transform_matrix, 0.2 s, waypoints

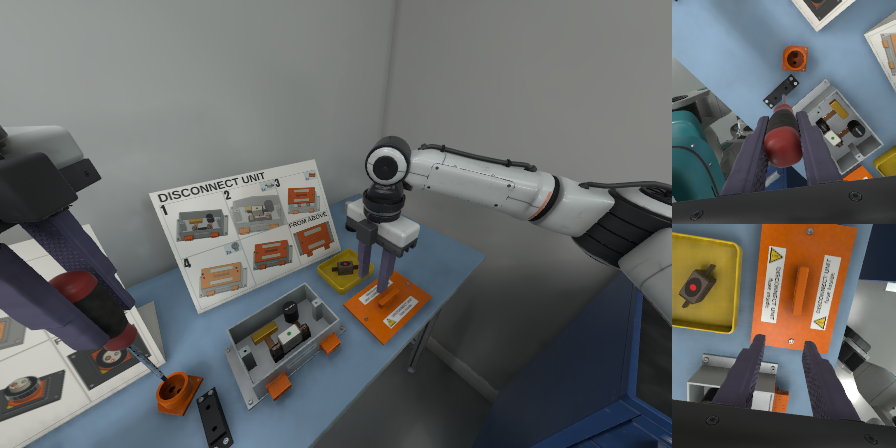R 475 -138 970, 0 0 -100, -85 -53 0, 42. L 320 199 1139, 1 -1 -100, 100 -4 1, 29. Base. Camera 157 -12 1341, 82 -12 -57, -14 -99 0
right matrix: 0.530 -0.848 0.000 0.475 -0.848 -0.530 0.000 -0.138 0.000 0.001 -1.000 0.970; gripper: 0.042
left matrix: 0.044 0.999 0.007 0.320 0.999 -0.044 -0.014 0.199 -0.014 0.008 -1.000 1.139; gripper: 0.029
base: 0.000 0.000 0.000

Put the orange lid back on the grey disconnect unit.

right matrix: 0.529 -0.849 -0.008 0.489 -0.849 -0.529 -0.006 -0.180 0.001 0.010 -1.000 0.955
left matrix: 0.044 0.999 0.006 0.320 0.999 -0.044 -0.013 0.200 -0.013 0.007 -1.000 1.138; gripper: 0.000
